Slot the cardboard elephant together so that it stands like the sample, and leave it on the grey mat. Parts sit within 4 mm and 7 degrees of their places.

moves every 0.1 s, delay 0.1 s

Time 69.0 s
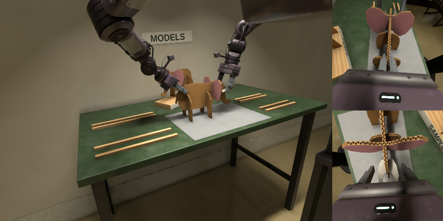C521 R562563473467594491473500596077e645458457 L518559461574564521528500404006e465486375

R481495493
R486496494
R491497497
R496499498 L501499498500500500524
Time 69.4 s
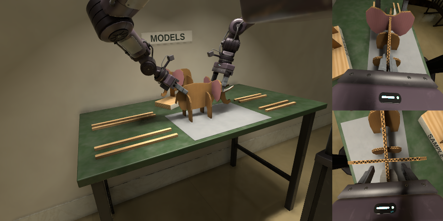C521 R556561471468594491472500596077e640458459 L518559461574564521528500404006e465486375

hold
hold
hold
hold
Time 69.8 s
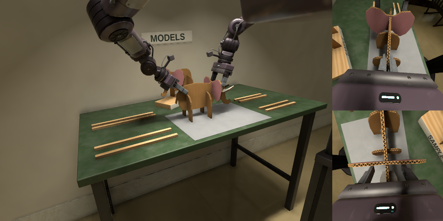C521 R555562471468594491472500596077e640458459 L518559460574564521528500404020e465486375

hold
hold
hold
R500499499
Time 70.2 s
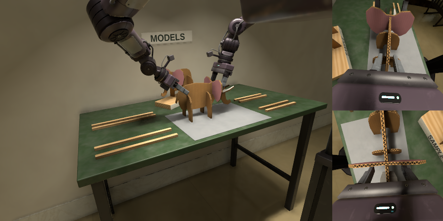C521 R555562471468594491472500596077e640458459 L518559460574564521528500404030e465486375

R499499499
R498499499
R498499498
R498499498
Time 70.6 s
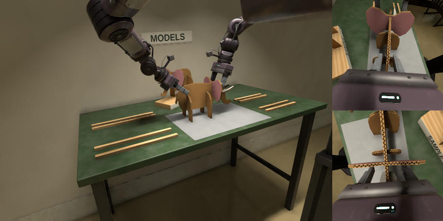C521 R555562471468594491472500596077e640458459 L518559460574564521528500404030e465486375

L500499499
L498497498
L495494497
R501499499 L488488496
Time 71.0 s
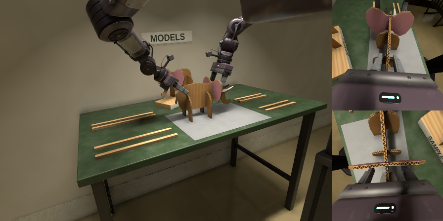C521 R554562471468594491472500596077e639458459 L517558460574564521528500404030e464485374

L478481493
R503498499 L470477490
R505497500 L464476488
R511492502 L462479487
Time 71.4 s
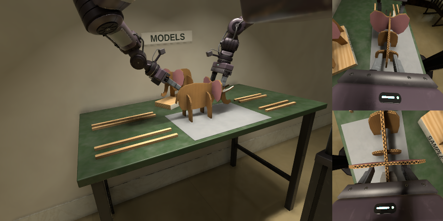C521 R555561471468594491472500596077e640458459 L505549456574564521528500404030e458479369

R519485504 L462484486
R527478505 L468489487e492483496
R534473507 L478493491e495484499
R537473508 L488496494
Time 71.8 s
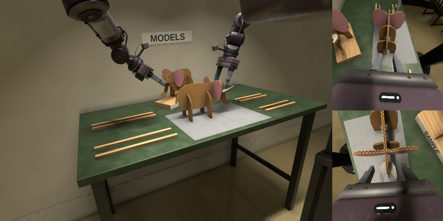C521 R566552474468594491472500596077e651452455 L490544451574564521528500404030e454472365

R536475508 L496498497
R529479507
R521486505 L501500499
R512492502
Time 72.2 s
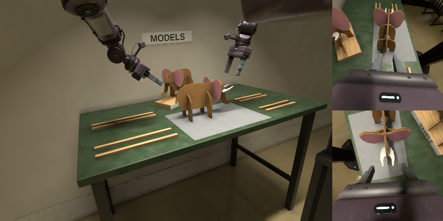C521 R579543478467594491472500596077e662449450 L489544450574564521528500404030e453472365

R504496500
hold
hold
hold
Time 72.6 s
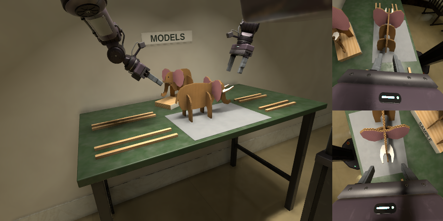C521 R580543479468594491472500596077e662448449 L489544451574564521528500404030e453472365

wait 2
R501500498
L500499498
hold
R501499499
hold
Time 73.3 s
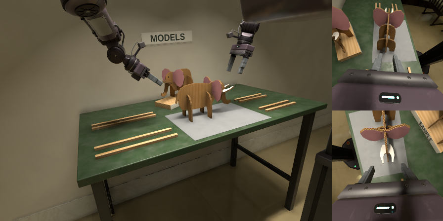C521 R580543478468594491472500596077e663448449 L489544450574564521528500404030e453471365

hold
hold
hold
hold
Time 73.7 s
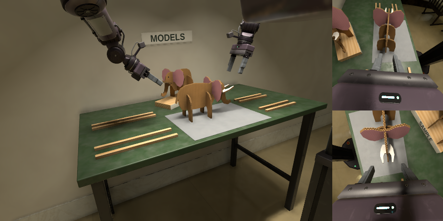C521 R580543478468594491472500596077e663448449 L489544450574564521528500404030e453471365

hold
hold
hold
hold
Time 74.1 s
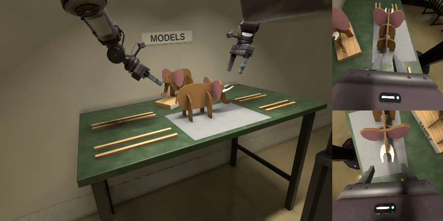C521 R580543478468594491472500596077e663448449 L489544450574564521528500404030e453471365

done
